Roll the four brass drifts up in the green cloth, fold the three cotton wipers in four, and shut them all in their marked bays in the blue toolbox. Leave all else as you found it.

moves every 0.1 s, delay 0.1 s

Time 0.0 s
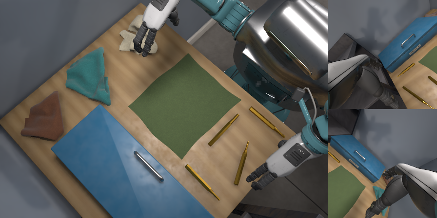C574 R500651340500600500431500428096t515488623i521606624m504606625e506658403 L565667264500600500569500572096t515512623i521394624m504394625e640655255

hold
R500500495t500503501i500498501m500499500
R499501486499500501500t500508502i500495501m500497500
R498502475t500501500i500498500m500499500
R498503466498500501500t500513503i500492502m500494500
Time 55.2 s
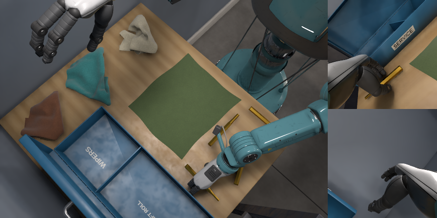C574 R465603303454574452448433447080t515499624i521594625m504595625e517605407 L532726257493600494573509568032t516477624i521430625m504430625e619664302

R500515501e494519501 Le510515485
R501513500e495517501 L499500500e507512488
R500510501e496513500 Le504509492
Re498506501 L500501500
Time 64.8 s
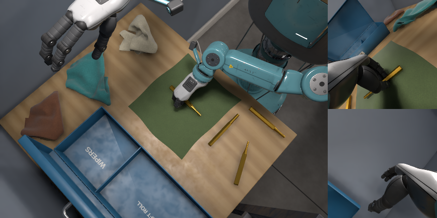C574 R465608303454574452448433447080t515499624i521594625m504595625e514612407 L520727326501600501571499571011t515467624i522442625m505441624e605670316

Lm500505498
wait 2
Lt501484495i499509497m500504498
Lt501492498i499503499m500501500
Lt500501500i499497500m500497500
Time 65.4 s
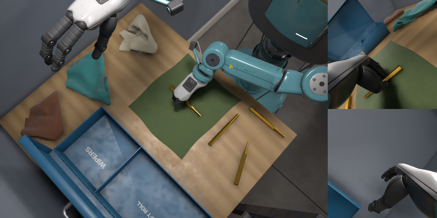C574 R465608303453574452448433447080t515499624i521594625m504595625e514612407 L520727326501600501571499571011t515467624i522441625m504440625e605670316

Lt500503500i500495500m500496500
Lt500503500i500495500m500496500
Lt500503501i500496501
L500500500i500495501m500498501
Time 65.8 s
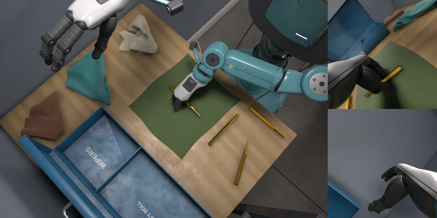C574 R465608303453574452448433447080t515499624i521594625m504595625e514612407 L520727326501600501571499571018t515470624i521437625m504437625e605670316

Lt500502500i500495500
L500499500i500495500m500498500
L500497500
L500494500i500500501
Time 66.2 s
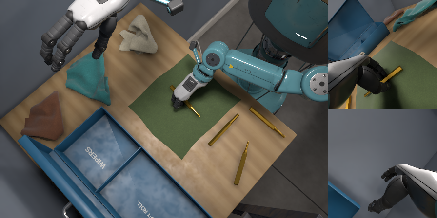C574 R465609303454574452448433447080t515499624i521594625m504595625e514612407 L520726326501600501571499571023t515472624i521432625m504435625e605670316

L500492499i500502500
L501490498500502500500t500501500i500501500m500499500
L503489497501505500500
L506487494501509499500t500503500i500498500m500498500e508491482
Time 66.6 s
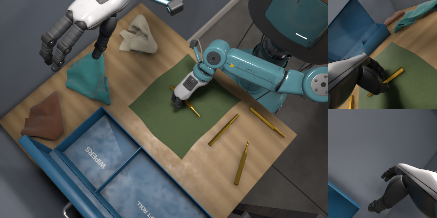C574 R465608303454574452448433447080t515499624i521594625m504595625e514612407 L520723326501600501572499569024t515472624i521433625m504434625e606669313

L509484492500514499500m500498500e512487475
L511485490500516500500e516489473
L512490489500517500500
L512496488500517500500
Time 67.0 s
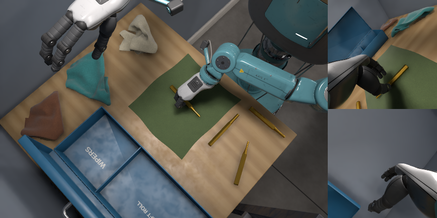C574 R465608303454574452448433447080t515499624i521594625m504595625e514612407 L524717322501600501585498553028t515475624i521432625m504432625e612664303

L512499489501517500500
L512500489501516500500
L512500488500516500500
L512500488500517500500
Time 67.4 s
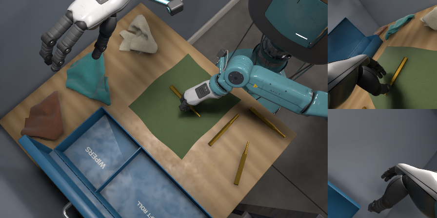C574 R465608303454574452448433447080t515499624i521594625m504595625e514612407 L529716317501600501595498531029t515475624i521432625m504431625e621664295

L512500488500517500500
L512501488500516500500
L512501488500516500500
L512501488501517499500
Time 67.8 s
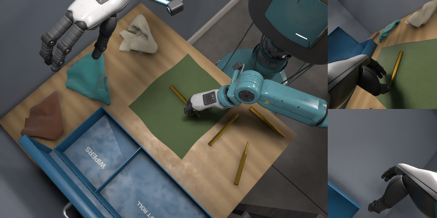C574 R465608303454574452448433447080t515499624i521594625m504595625e514612407 L534717312501600500600499507029t515475624i521432625m504431625e628663290

L512500488501517499500
L512500488500517500500e512495492
L513501488500517500500e511496493
L513501488500517500500e510498495
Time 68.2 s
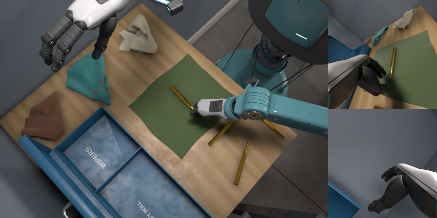C574 R465608303454574452448433447080t515499624i521594625m504595625e514612407 L539717307502600500598498481029t515475624i521432625m504431625e633661286

L512501489500517500500
L512502488500517500500
L512502489500517500500
L512502488500517500500
